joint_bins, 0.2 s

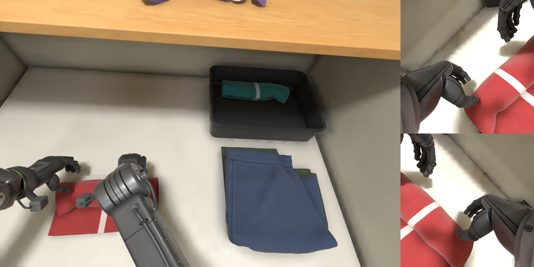R joints 32 9 -42 76 17 -62 28, 575 -25 76, -6 8 -99, 97 23 -4, 39, tips 12 13 104, 18 65 105, 4 65 105, -11 65 102, -23 67 92. L joints 19 9 -19 87 10 -67 16, 562 128 74, -5 -9 -100, -100 8 4, 39, tips 13 -14 104, 18 -65 105, 3 -65 105, -10 -65 102, -24 -67 92. Torso joints 841. Base. Camera 410 -182 590, 52 -5 -85, 2 -100 7

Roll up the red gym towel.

137 121 128 107 138 123 120 111 128 129 128 128 128 128 128 127 128 128 128 128 128 128 128 141 132 119 110 141 122 131 112 128 127 128 128 128 128 128 128 128 128 128 128 128 128 128 128 128 128 128
